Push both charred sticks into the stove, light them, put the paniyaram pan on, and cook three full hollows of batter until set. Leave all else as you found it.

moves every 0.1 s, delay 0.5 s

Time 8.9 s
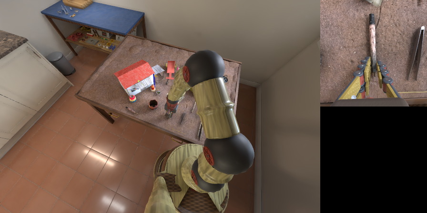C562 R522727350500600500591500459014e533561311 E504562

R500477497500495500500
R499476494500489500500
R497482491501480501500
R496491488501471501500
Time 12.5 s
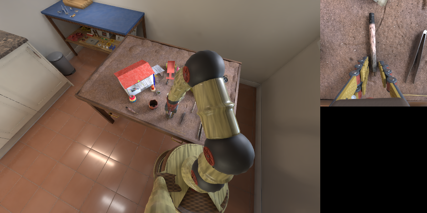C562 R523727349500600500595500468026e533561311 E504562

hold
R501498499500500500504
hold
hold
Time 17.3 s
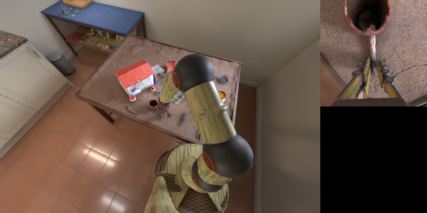C562 R505726351494600508581500559023e525561307 E504562

R499460500
R494448499500499500503
R477446503499495499500
R459456504498492498500
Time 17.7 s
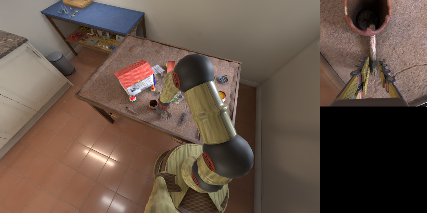C562 R505726351494600508581500559023e525560306 E504562

R442474508498489498500
R434490508497488498500
R432498508497487498500
R432499508497487498500
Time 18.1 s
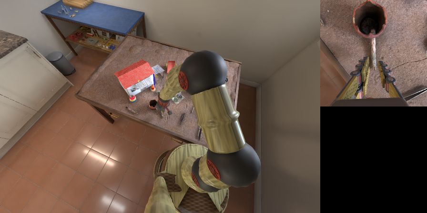C562 R503709351494599509580500560023e528549295 E504562

R432501506498487499500
R434506506498487499500
R447521505498490500500
R462536503499493500500
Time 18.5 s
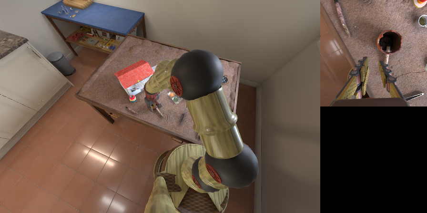C562 R480700355497600505570499572026e516551296 E504562

R481537501500496501500
R493525500
R501511499
hold
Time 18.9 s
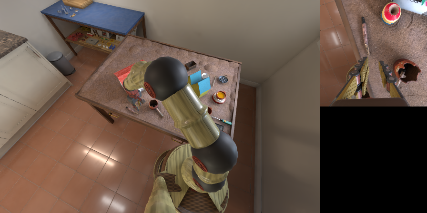C562 R452702359500600501555499583026e500562302 E504562

R501499498
R500499499500500500500
hold
hold
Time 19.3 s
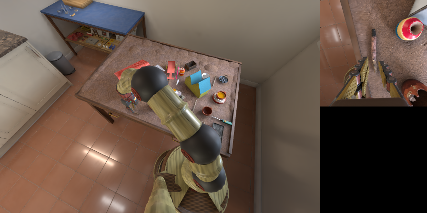C562 R446715359501600500551500586026e495570305 E504562

R501505499
R501511500
R500518500500501500500
R499520501
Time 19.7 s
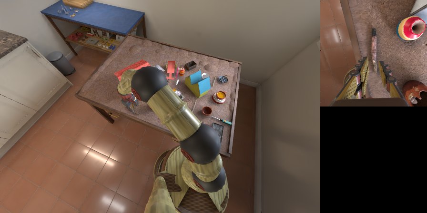C562 R445715359500600500551500586026e495570306 E504562

R500519499
R501513499
R501506498
hold
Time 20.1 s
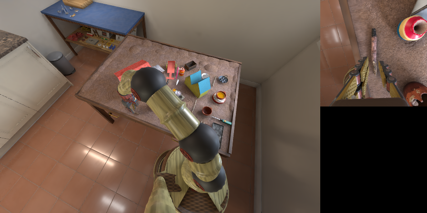C562 R445719360500600500552500586026e493574307 E504562

hold
hold
hold
hold
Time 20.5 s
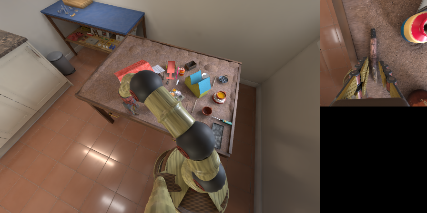C562 R445727360500600500552500585026e491578309 E504562

R501498499500500500482
hold
hold
hold
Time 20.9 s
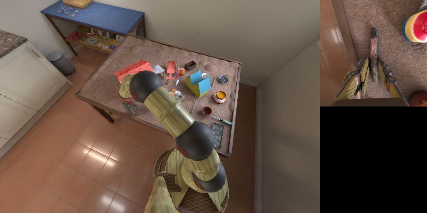C562 R445727360500600500552500585026e491578309 E504562

hold
hold
hold
hold
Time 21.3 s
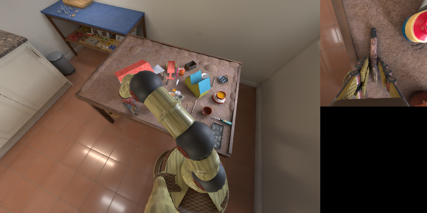C562 R445727360500600500552500585026e491578309 E504562

hold
hold
hold
hold
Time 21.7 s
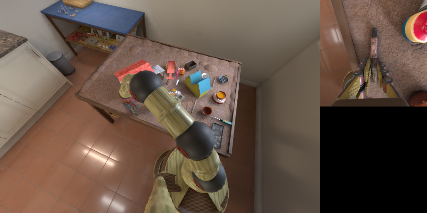C562 R445727360500600500552500585015e491578309 E504562

hold
hold
hold
R501497499
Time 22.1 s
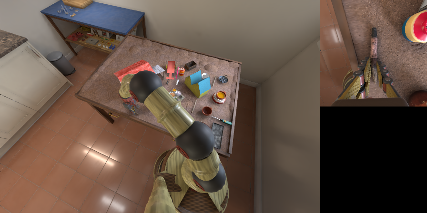C562 R445727360500600500552500585015e491578309 E504562

hold
hold
hold
R500491499
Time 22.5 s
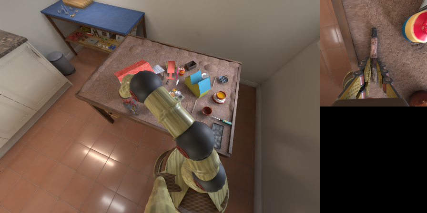C562 R445727360500600500552500585015e491578309 E504562

R500480499
R501462499
R505450497500501500500
R516444493500505500500
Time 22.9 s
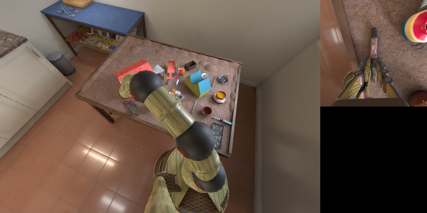C562 R445727360500600500552500585015e491578309 E504562

R531450488499509500500
R546466483500514500500
R557484478500517500500
R562495476500518500500
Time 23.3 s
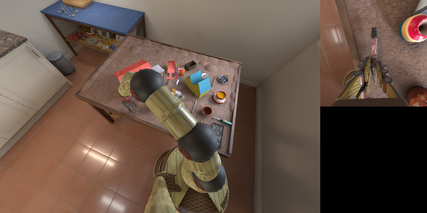C562 R445717359500600501552500585015e496569304 E504562

R562498476500519499500
R562499476500519499500
R562502476500519499500
R557514477500517500500
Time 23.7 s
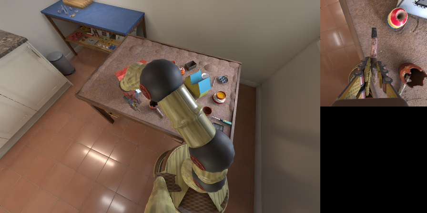C562 R459700354499600501565500576015e509554296 E504562

R549529480500515500500
R532543487500510499500
R515548494
R505540497500501499500
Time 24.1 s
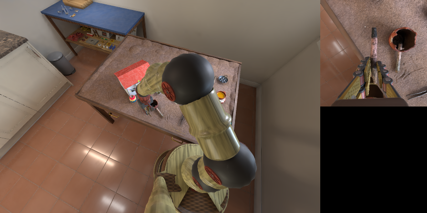C562 R484700345498600502583500556015e522547289 E504562

R501525499
R501510498
hold
hold
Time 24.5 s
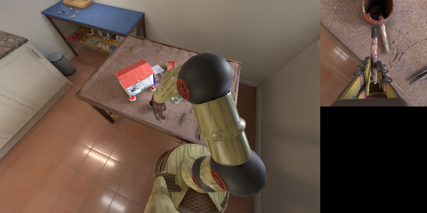C562 R500713339498600502592501540015e522553297 E504562

hold
hold
hold
R500499500
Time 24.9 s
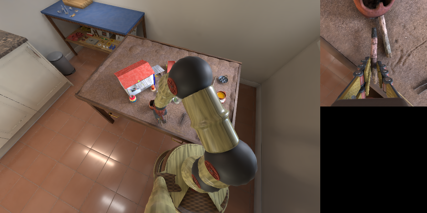C562 R501723337499600502592500540015e521558300 E504562

hold
hold
hold
R499500505501499500500
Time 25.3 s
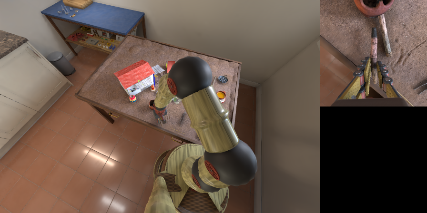C562 R501723338499600502592500540015e521558300 E504562

R497501511501498500500
R494501515502498501500
R492500517503499501500
R492500518503500501500
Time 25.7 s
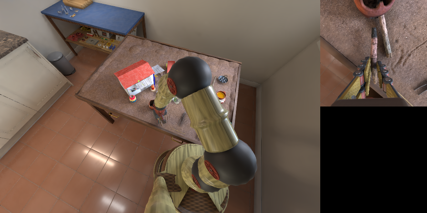C562 R501723338499600502592500540015e521558300 E504562

R492500518503500501500
R493500517503500502500
R494500513503500502510
R497499508502500501508
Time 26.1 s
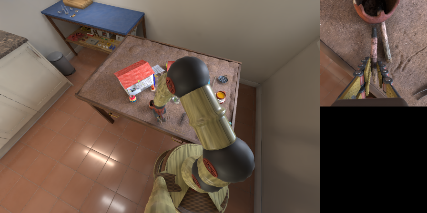C562 R499724343498600504591500542015e520560303 E504562

hold
hold
hold
hold
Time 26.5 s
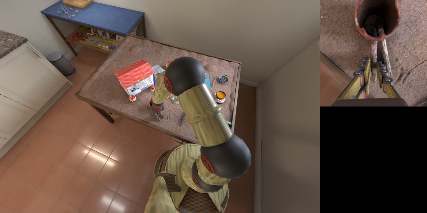C562 R495725351497600507591500542015e519562305 E504562

hold
hold
hold
hold
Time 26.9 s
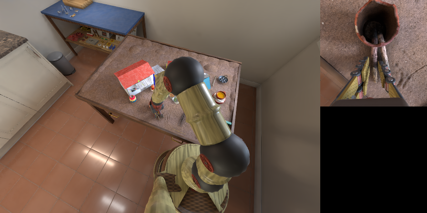C562 R495725352496600509591500542023e519562305 E504562

R501498498
hold
hold
hold
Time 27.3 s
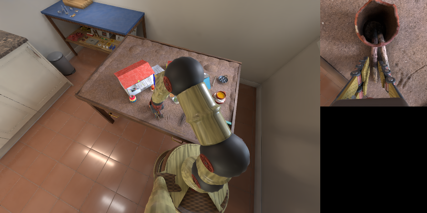C562 R495725352496600509591500542023e519562305 E504562

R501490499
R502479499
R504461499
R510448498500499500515
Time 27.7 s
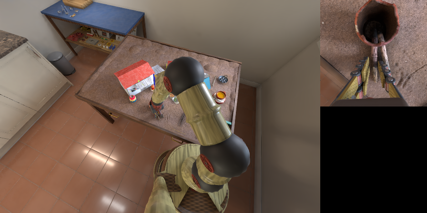C562 R495725352496600509591500542023e519562305 E504562

R527448496500496500500
R546458494499494499500
R561476493499492499500
R567490493499491498500
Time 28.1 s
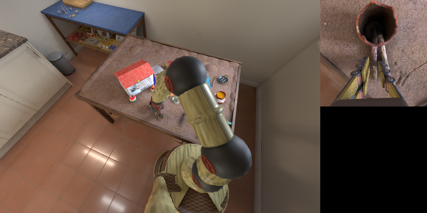C562 R495720351496600509591500542023e522556300 E504562

R569498491498491498500
R569499491499491498500
R570499491499491498500
R571499490499491497500
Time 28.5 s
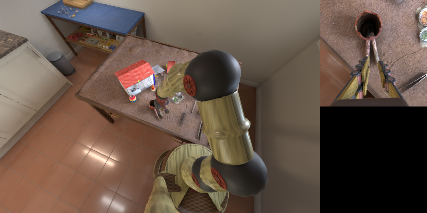C562 R508701350496600509588500548028e535545289 E504562

R571499491499491497500
R570500491499491497500
R570500491499491498500
R570499491499491498500
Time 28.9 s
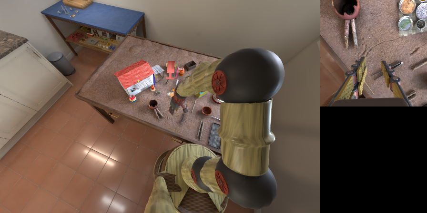C562 R536700347495600507581500559038e547543286 E504562

R571499491499491497500
R571499490499491497500
R570500491499491497500
R570499491499491497500
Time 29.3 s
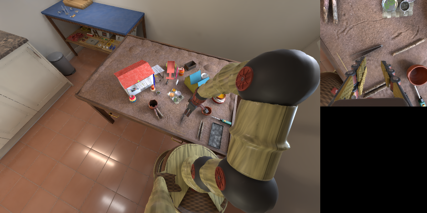C562 R564700343496600505572500569038e558543285 E504562

R570499491499491497500
R570499491499491498500
R569501491499491498500
R567504491499491497500
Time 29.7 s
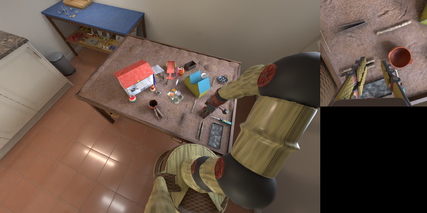C562 R592700340497600503562500578038e571545285 E504562

R557517492499492497500
R543531493499494498500
R523533496
R508524498
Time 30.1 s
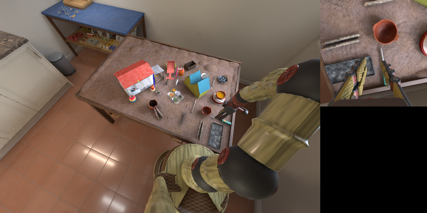C562 R621700336497600502551500586038e584549286 E504562

R500511499500500498500
hold
hold
hold
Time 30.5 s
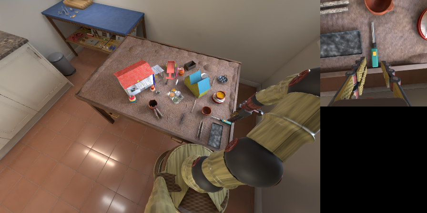C562 R642709333498600500543500591038e597558290 E504562

hold
hold
R498499499
hold
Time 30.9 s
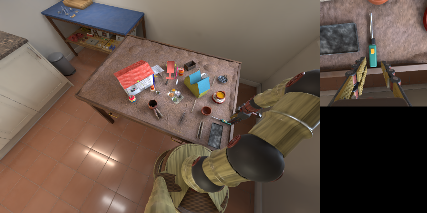C562 R643714333500600500542500591038e598560291 E504562

hold
R499498500
hold
hold
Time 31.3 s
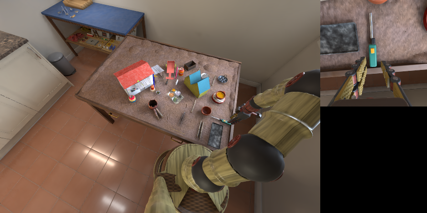C562 R643714333500600500542500591038e598560291 E504562

R499505498
R500513498500499500500
R500521497
R500523498
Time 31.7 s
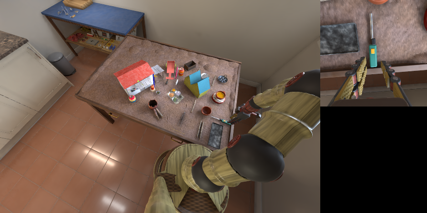C562 R643714333500600500542500591038e598560291 E504562

R499521498
R499515499500500499500
R499507498
hold
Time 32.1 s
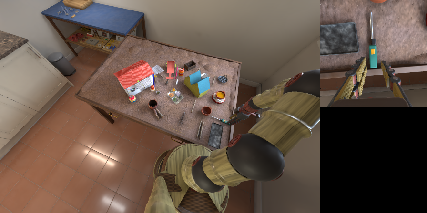C562 R643718333500600500542500591038e601563293 E504562

hold
hold
R499498500500500500476
hold
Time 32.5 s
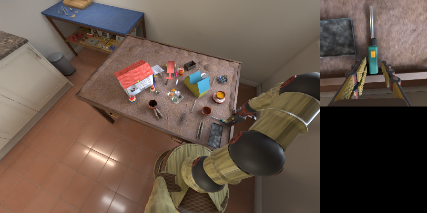C562 R643727333500600500541501591038e603568296 E504562

hold
hold
hold
hold
